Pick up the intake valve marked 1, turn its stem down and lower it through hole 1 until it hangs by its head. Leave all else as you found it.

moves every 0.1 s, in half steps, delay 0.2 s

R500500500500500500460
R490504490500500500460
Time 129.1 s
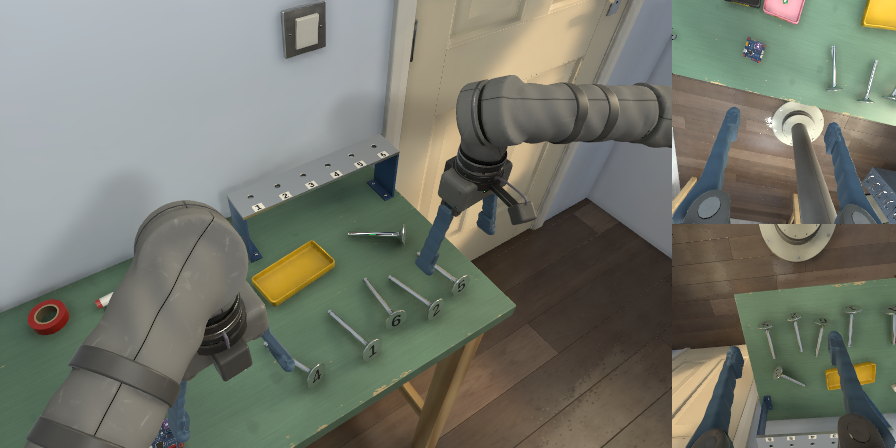C547 R550659378500600500420500440124e632607391 L472648312500600500580500560124e453599232

R473508477500500500460
R451516457500498500500
R435524444
R424534436500496500460
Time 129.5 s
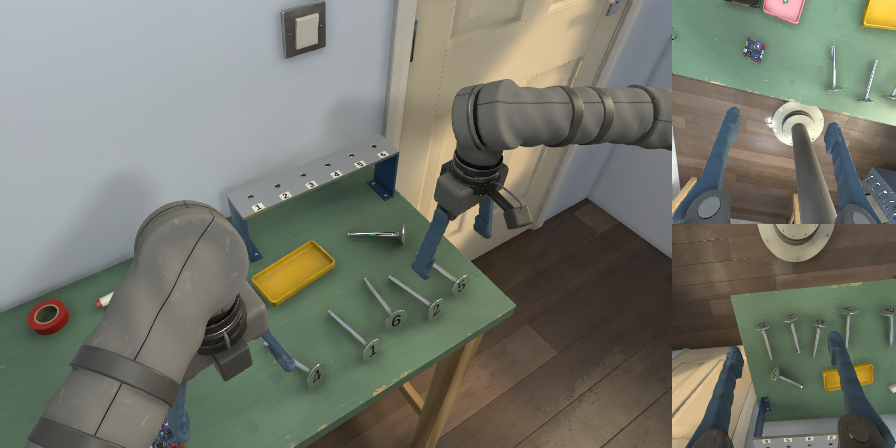C547 R546660374500600500420500440108e627608391 L472648312500600500580500560124e453599232

R422542432500496500478e408536486
R422548432e409544480
R424554432500496502500
R428562438500496502500
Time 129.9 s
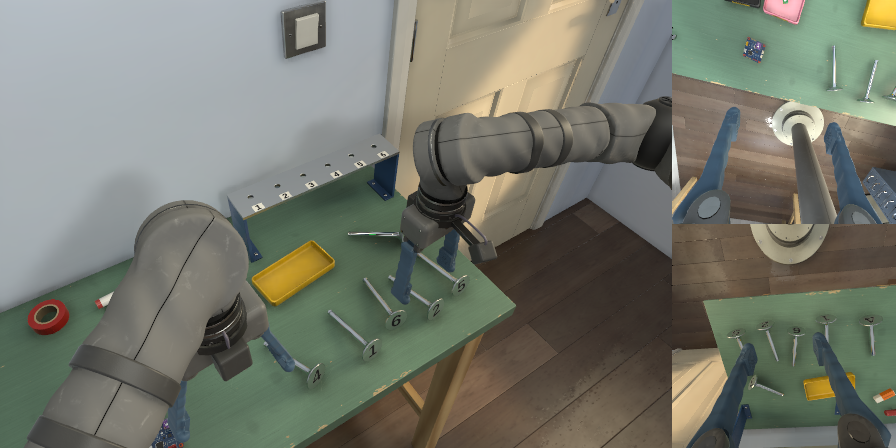C547 R533667363501600500421501438075e611613389 L472648312500600500580500560124e453599232

R433572442500496502500
R445568451500496502500
R459558463
R475538477
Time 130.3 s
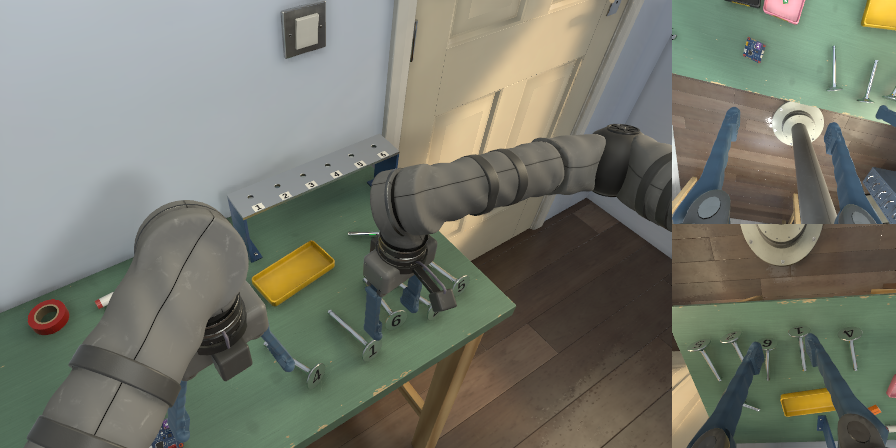C547 R521679353501600500423501437062e598621384 L472648312500600500580500560124e453599232

hold
R496508496
hold
hold
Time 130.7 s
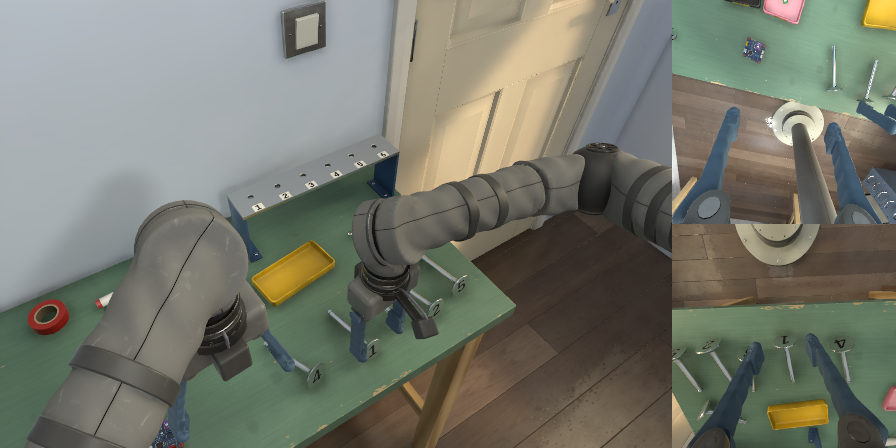C547 R518683350500600500423500436062e595625382 L472648312500600500580500560124e453599232

hold
R500522502e504520492
R500546502e506536486
R500570500e507550478
R500576500
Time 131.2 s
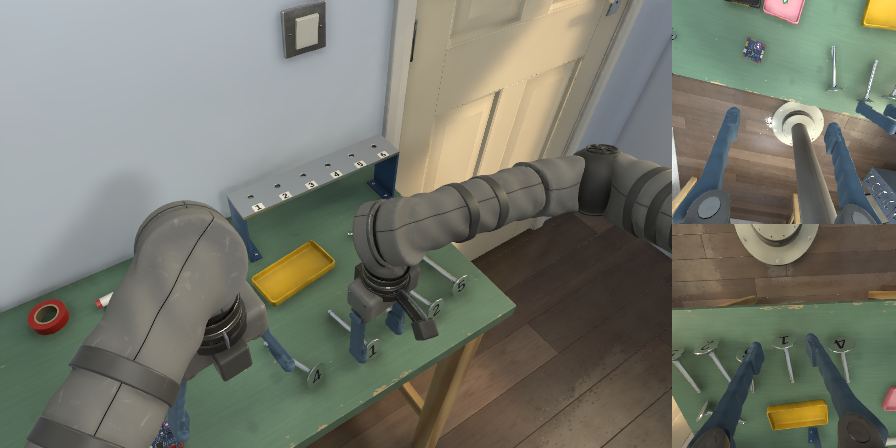C547 R518685350500600500423500436062e596628380 L472648311500600500580500560124e453599232

R500562500
R500540500
R500518500
R500508500
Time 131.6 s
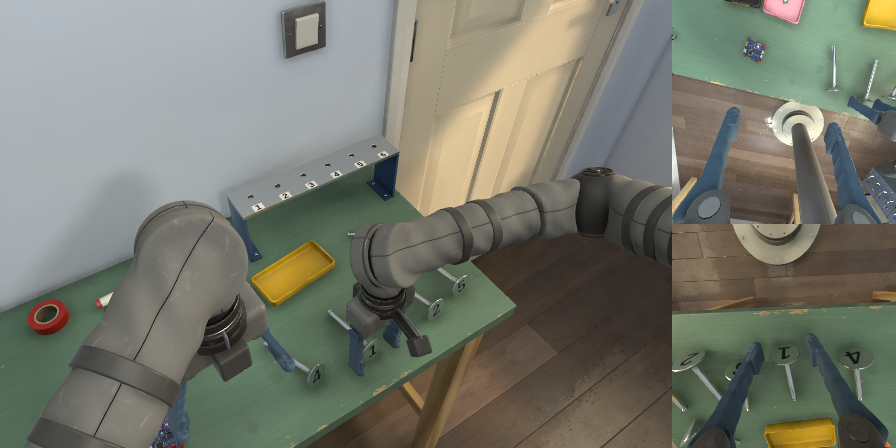C547 R518697350500600500423500436062e597634377 L472648312500600500580500560124e453599232

hold
R500504500500498500490
R500504500500498500490
R500504500500500500490
R500504500500500500500
R502504500500500500460
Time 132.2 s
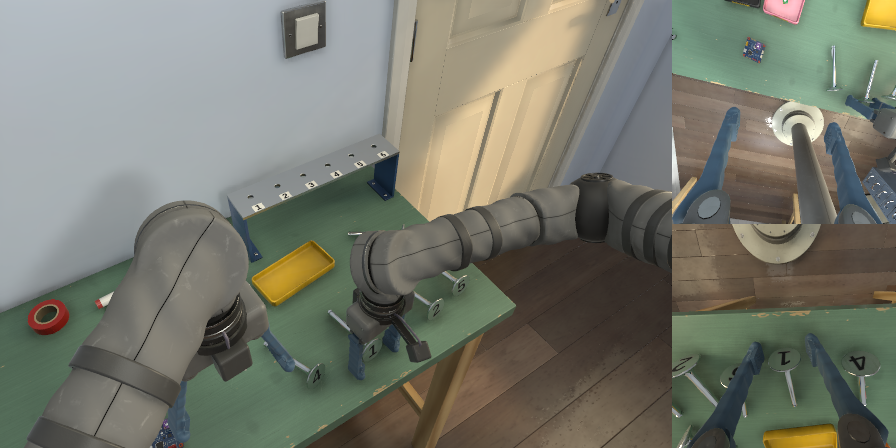C547 R518698350500600500423500436062e597635377 L472648311500600500580500560124e453599232

R500504500500500500490
R500504500500500500490
R500504500500500500490
R500502500500500500460
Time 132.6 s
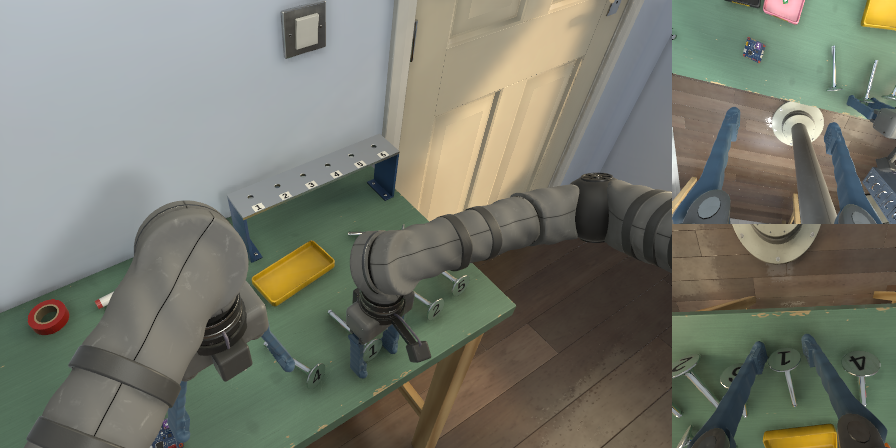C547 R518698350500600500423500436043e597635377 L472648311500600500580500560124e453599232

R500502500500500500490
R502502500500500500490
R502502500500500500490
R502502500500500500490
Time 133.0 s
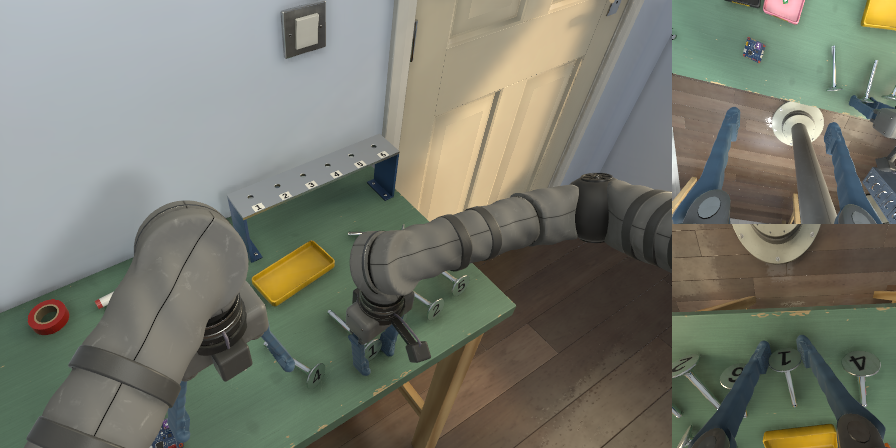C547 R518698350500600500423500436038e597635377 L472648311500600500580500560124e453599232

hold
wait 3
R496482504504494506500
R492460510510484512500
R481428520518464520500
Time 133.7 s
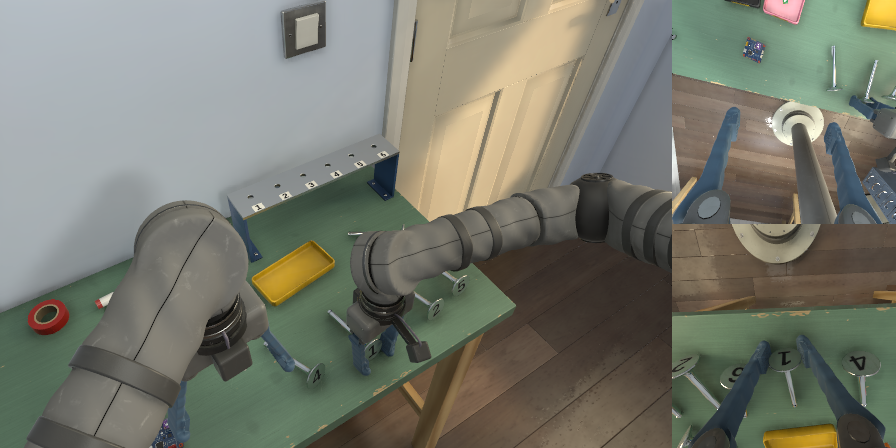C547 R518698350499600500424500436038e597635377 L472648312500600500580500560124e453599232

R475408529527444523500
R467398537535428523500e512474518
R461398543541418521500
R457402547544414515500
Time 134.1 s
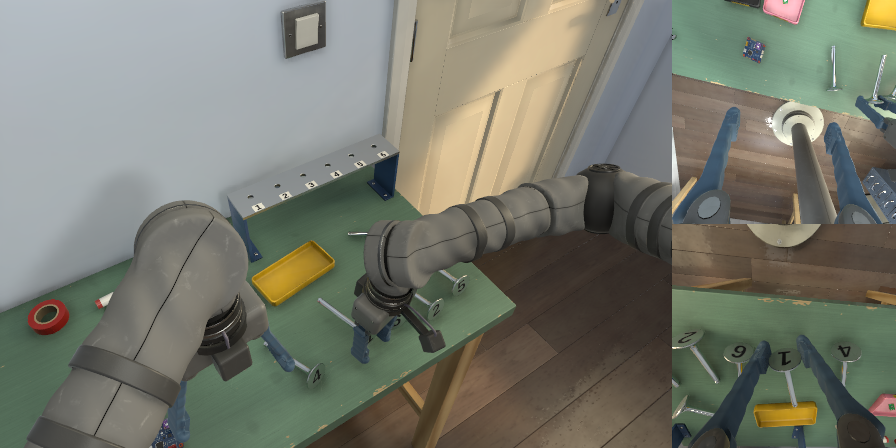C547 R515686353487599510440500420038e600630381 L472648312500600500580500560124e453599232

R453406553548414513500
R451410555552414509500
R449414559556416505500
R446418561560418502500
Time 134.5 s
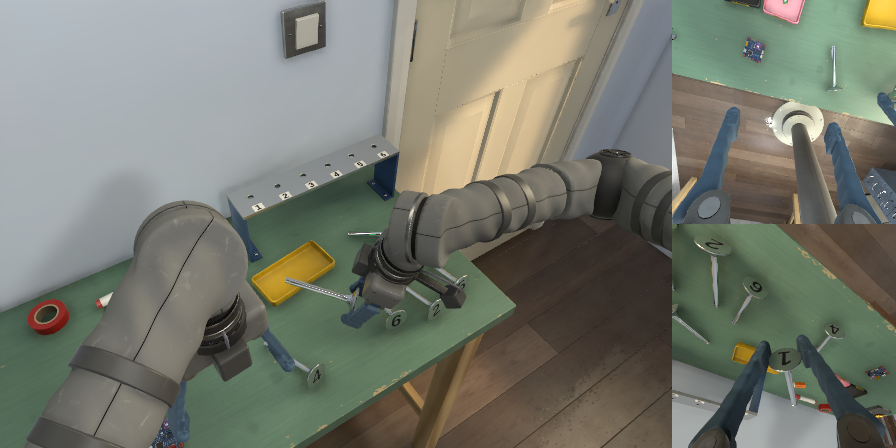C547 R508670362469592524486520403038e601626383 L472648311500600500580500560124e453599232

R444422563562422498500
R442426565566424496500
R440430568570426494500
R440434570574430492500
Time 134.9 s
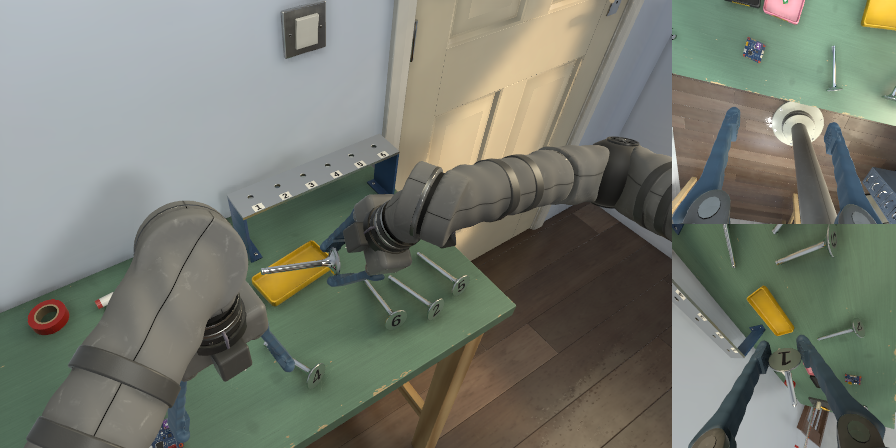C547 R498656372454581535530552420038e601622385 L472648312500600500580500560124e453599232

R438438572576432490500
R438444572578436486500
R436448572580440484500
R436452574584444484500
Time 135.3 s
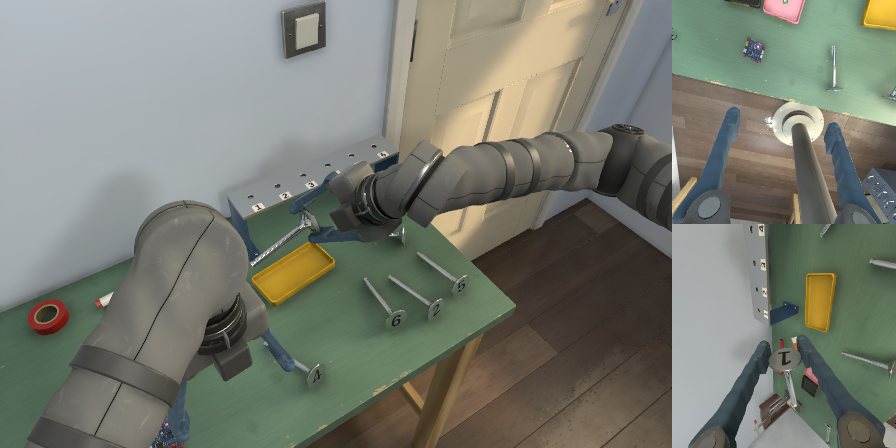C547 R487644384441567545559574467038e602617386 L472648312500600500580500560124e453599232

R436456574586448482500
R436464574588452480500
R436468574589456478500
R436476574591462478500
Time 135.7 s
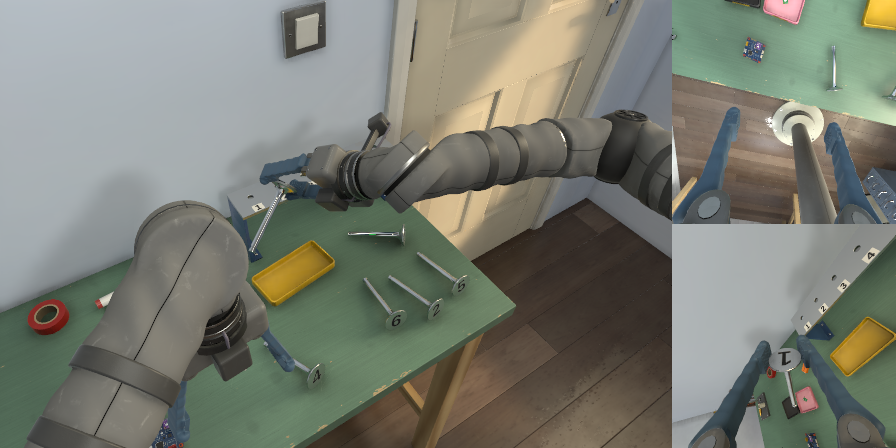C547 R476636397431549553568569525038e600612387 L472648312500600500580500560124e453599232

R438482572589466476500
R444488563583474476500e472478497
R453494555573480478500e470482495
R465498541558486485500
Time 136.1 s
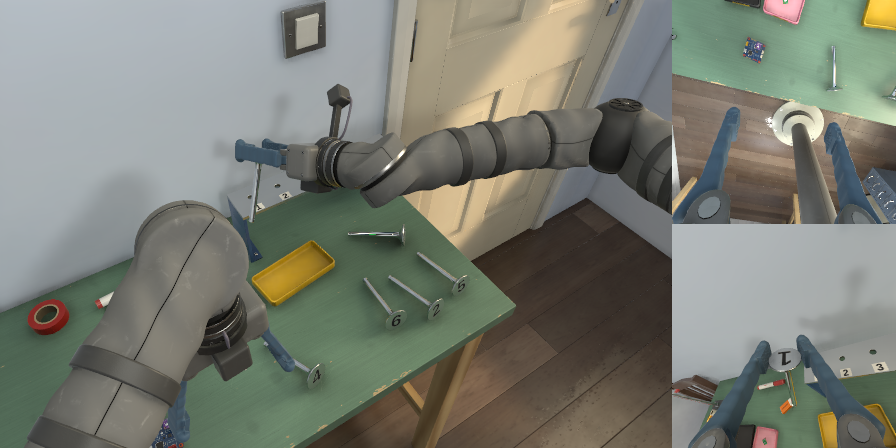C547 R465632410424529558565533568038e596609387 L472648312500600500580500560124e453599232

R475500529542490489500
R486502516524494493500
hold
hold
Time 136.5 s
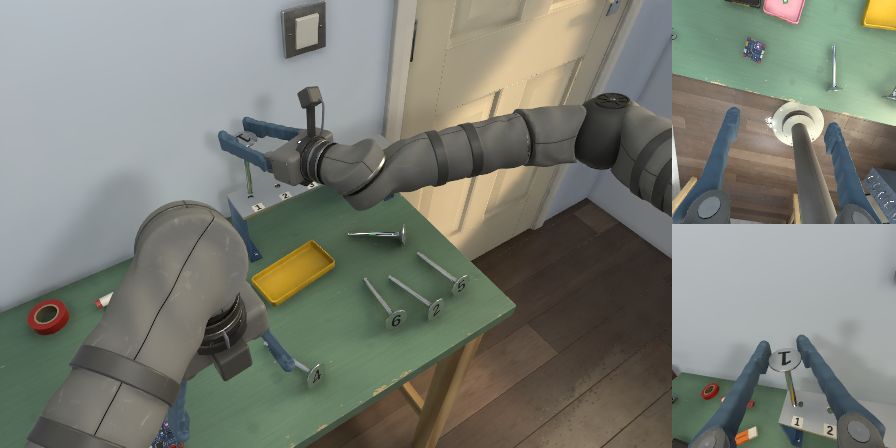C547 R459631417421517559560502580038e592607386 L472648312500600500580500560124e453599232

hold
R498514500
R498528500498500500500
R498534500
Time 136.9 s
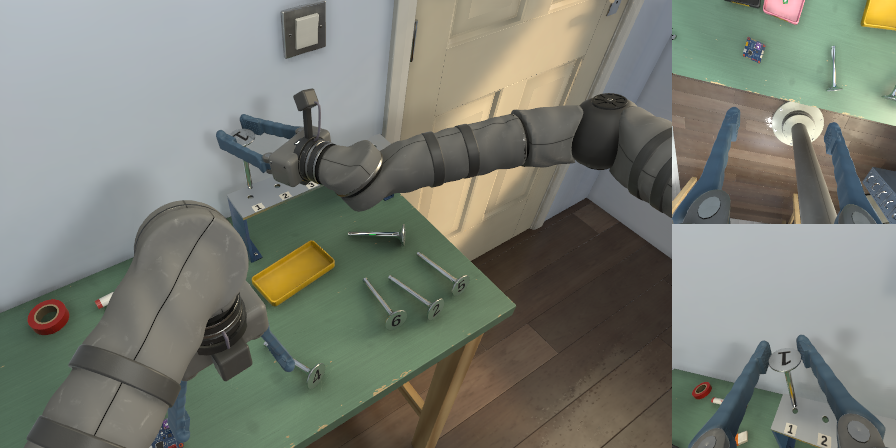C547 R459632418421516559560499580038e592608386 L472648312500600500580500560124e453599232

R500528500
R502518502
R502516500
hold
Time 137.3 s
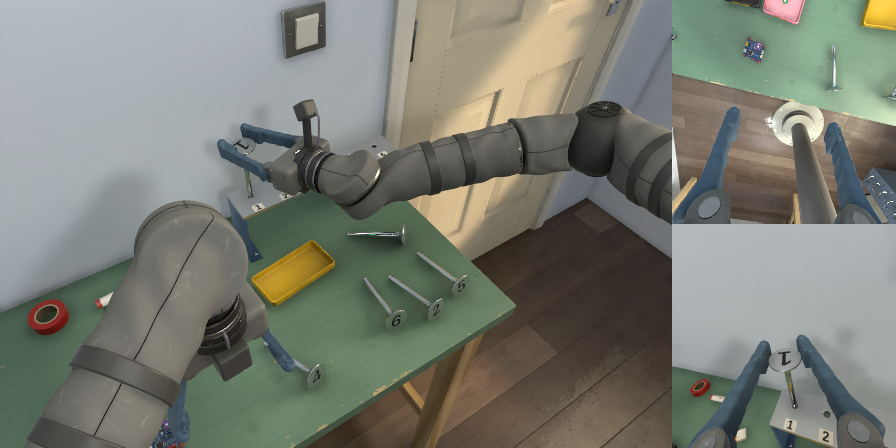C547 R458637417421516559560500580038e592610385 L472648312500600500580500560124e453599232

hold
hold
R500500500
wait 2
R500522500
R500548500
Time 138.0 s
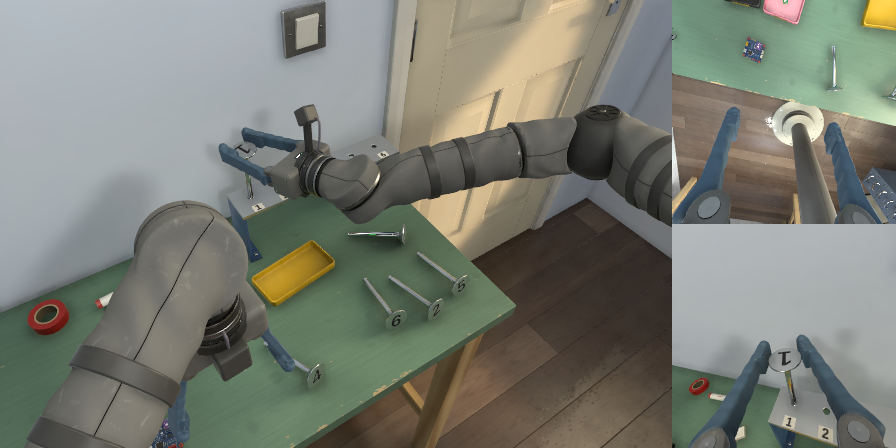C547 R459638418421516559560500580038e592611385 L472648312500600500580500560124e453599232

R500574500
R500586500
R500584498
R500576500
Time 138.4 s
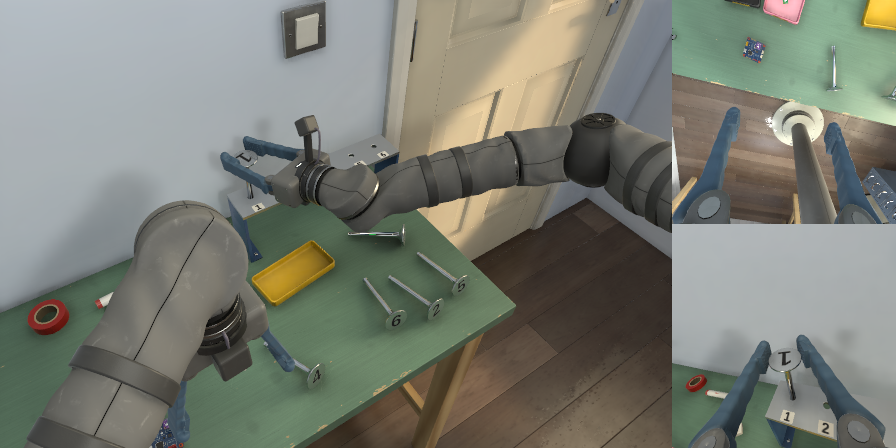C547 R459646418421516559560500580038e591617383 L472648312500600500580500560124e453599232

R500558500
R500542500e492518490
R502526500e494508494
R502516500
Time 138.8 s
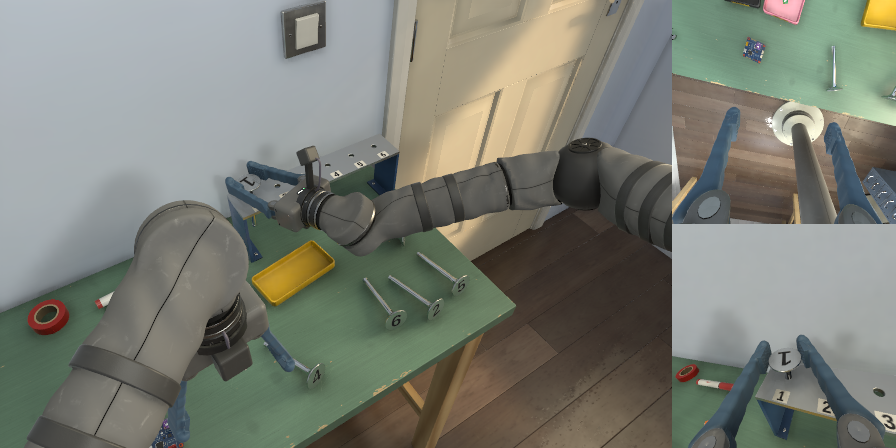C547 R458659418421516559560500580038e589623380 L472648312500600500580500560124e453599232

hold
R500504500
hold
hold
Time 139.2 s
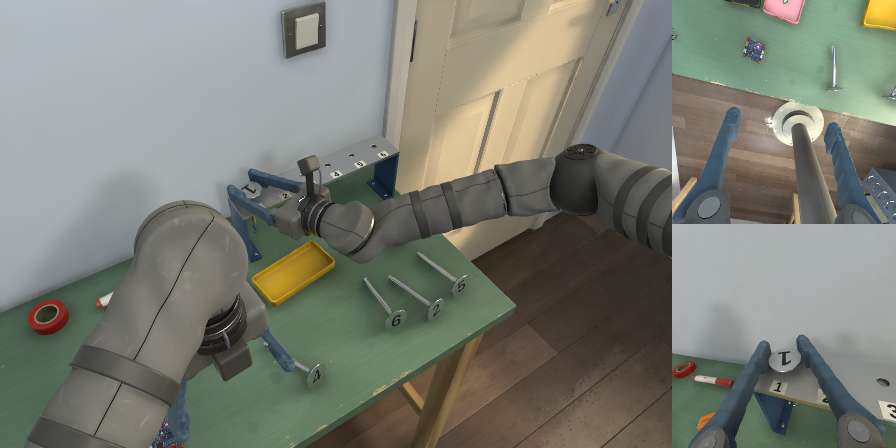C547 R458661418421516559560500580038e589624380 L472648312500600500580500560124e453599232

hold
R500500500500500500526
hold
hold
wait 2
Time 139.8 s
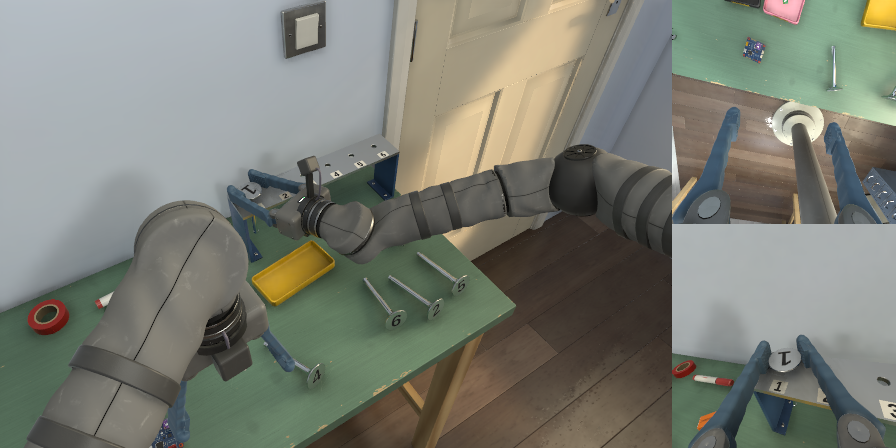C547 R458662418421516559560500580041e589624380 L472648312500600500580500560124e453599232

hold
R502498500
R504488498
R510472494
R522450483
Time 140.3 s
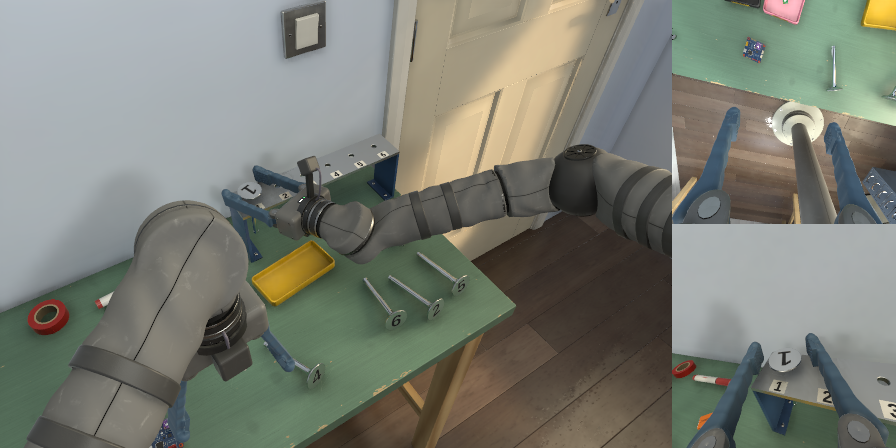C547 R459662418421516559560500580064e589624380 L472648312500600500580500560124e453599232

R537436473
R551430461
R557436457
R553450459
